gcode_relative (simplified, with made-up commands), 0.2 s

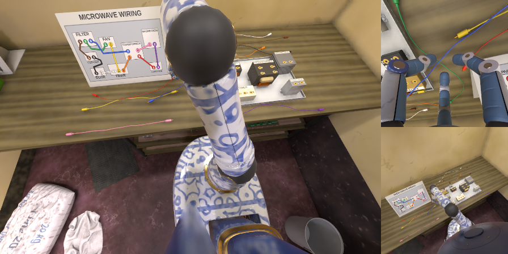R 484 123 948, 0 -2 -100, 71 70 -1, 30, tips 0 -23 146, 20 12 146, -20 12 146. Base. Head -7 66. Camera -1 144 1455, 41 -5 -91, -12 -99 0

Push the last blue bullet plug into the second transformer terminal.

G91 G1 X-19.9 Y43.8 Z-11.4 A-0.7 B-0.1 C-4.5 S30.3
